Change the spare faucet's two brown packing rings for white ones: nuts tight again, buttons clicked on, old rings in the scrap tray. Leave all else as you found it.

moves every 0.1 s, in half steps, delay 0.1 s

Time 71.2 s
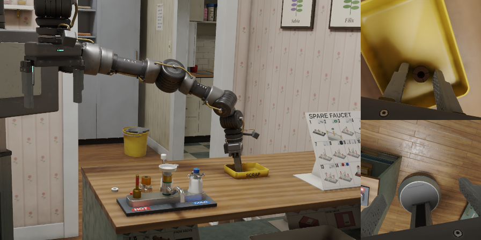C511 R433543492500600501435501424110e371470505 L563638686520598496480500402038e490543683

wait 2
L498480500
L496460497
L482450472
L463450446e487442552
L444452428e481448557
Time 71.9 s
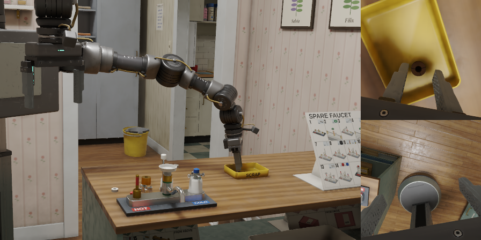C511 R433543492500600501435501424110e371470505 L561631684520598496480500402038e490537688

Re498496502 L430456424e479458553
L422460423
L418466426500500500500
L410476431
L407480431500502502500
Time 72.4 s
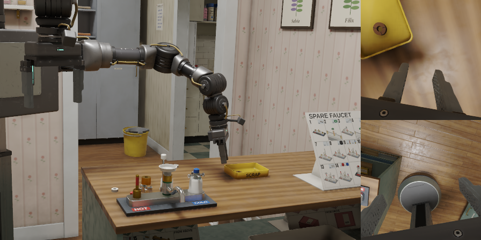C511 R433543492500600501435501424110e371470505 L545621667521598496480500402038e485527701

L405484434501514504500
L401490436501526506500e500492500
Re500496498 L395496439501536508500e503490494
L394498441501540510500
L392502445503542510500
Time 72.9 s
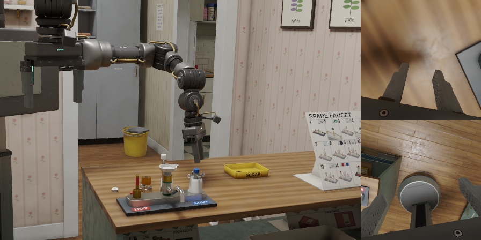C511 R433543492500600501435501424110e371469505 L518616648518598494464501407038e483525703

L392506447503542508500
L391510451505542507500
L389514454505542509500e525500446
L388518458505542509500e528502438
L389522464505540507500e525508430
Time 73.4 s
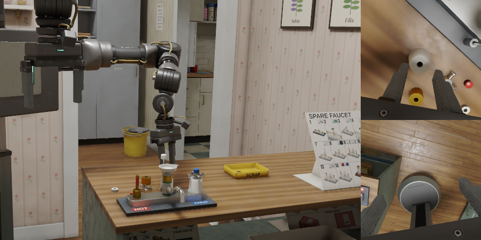C511 R433543492500600501435501424110e371469505 L489618634509599492432501427038e488525695

L387528468507542505500
L390532474507542505500
L391538482507542505500
L400540489507540505500
L423536496506540503500
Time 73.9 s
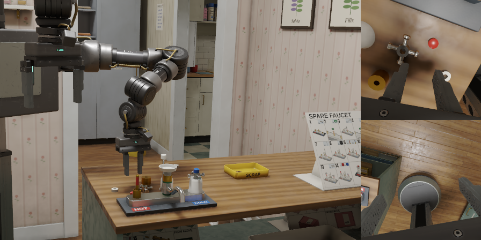C511 R433543492500600501435501424110e371470505 L460625627502600496409501458038e494531671

L448526503506538503500
L472514504504524501500
hold
hold
hold
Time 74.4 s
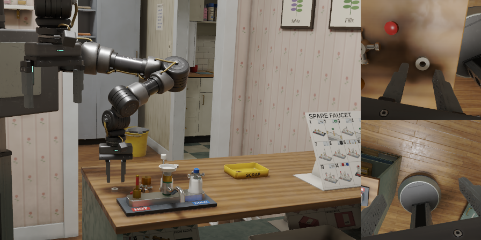C511 R433543492500600501435501424110e371470505 L448631627500600500402500482038e495539657

L499516496
L497532494
L498536496e496528499
L498530498e499522504
L498520500e501514506
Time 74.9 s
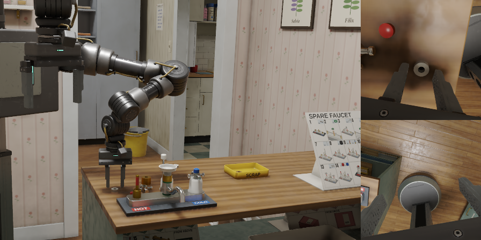C511 R433543492500600501435501424110e371470505 L448635626500600501402500482038e494543657

L500510500e501506504
Le500500502
hold
hold
L500500500500500500480
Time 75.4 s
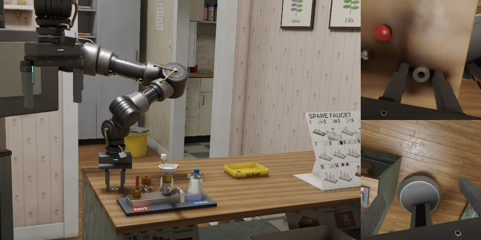C511 R433543492500600501435501424110e371469505 L448639626500600500402500482038e494545657

hold
hold
hold
hold
hold
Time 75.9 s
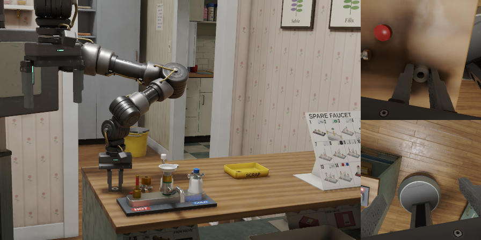C511 R433543492500600501435501424110e371469505 L448639626500600500402500482023e494545657

L498500500500500500492
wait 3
L507486489
L517468476
L529448456
L535436441
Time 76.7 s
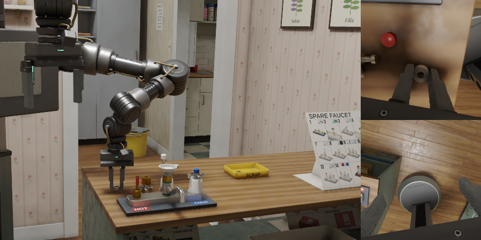C511 R433543492500600501435501424110e371469505 L450635623500600500402500482023e494542656

L540428434
L542426432
L544426432e498428472
L543428430e496416468
L543438430e491422465
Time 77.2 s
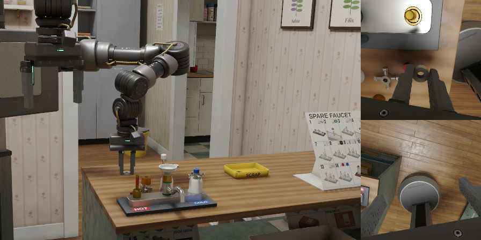C511 R433543492500600501435501424110e371470505 L460617607500600500402500482023e495524648

L542448432e490444467
L535466445e493468477
L525482460
L513494478
hold
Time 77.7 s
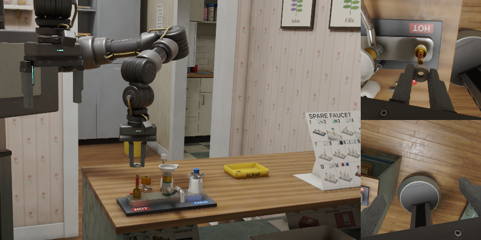C511 R433543491500600501435501424110e371470505 L470606590500600500402500482023e493511640

L500500500
hold
L500502500
L500512500
L500522498
